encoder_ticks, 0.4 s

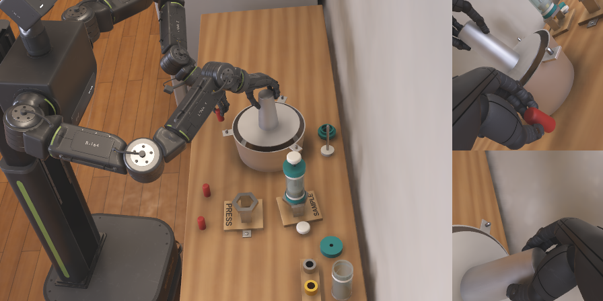R joints 75 9 -67 79 50 -62 10, 617 94 1016, 28 0 -96, 59 79 17, 40, tips 13 13 104, 18 66 105, 3 67 105, -10 62 103, -23 63 92. L joints 88 59 -111 134 20 -57 76, 467 147 913, 24 -1 -97, -90 38 -23, 13, tips 13 -25 104, 20 -52 105, 6 -49 105, -9 -36 47, -18 -35 42. Torso joints 708. Camera 871 -1217 2223, -20 66 -72, 98 18 -10
2900,2153,1285,2950,2613,1338,2163,40,13,13,104,18,66,105,3,67,105,-10,62,103,-23,63,92,3044,2723,786,3570,2274,1402,2918,13,13,-25,104,20,-52,105,6,-49,105,-9,-36,47,-18,-35,42,708

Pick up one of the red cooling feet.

2830,2157,1237,2932,2555,1417,2176,25,13,26,102,18,59,104,3,63,104,-10,60,102,-23,63,92,3042,2723,785,3570,2272,1402,2919,1,14,-36,101,19,-47,103,5,-45,103,-9,-35,47,-18,-35,42,709
